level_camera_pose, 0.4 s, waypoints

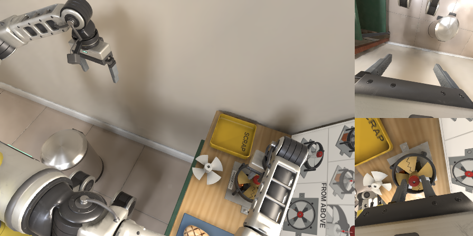R 268 660 200, 0 100 0, 86 0 -51, 37. L -245 524 512, 0 100 0, -91 0 41, 110. Base. Camera 749, 2 84 54, 100 -2 0
R567665300500600500586500449037 L439631378500600500409500541110 B500500500

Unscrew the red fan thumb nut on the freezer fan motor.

R567665300500600500512500401037
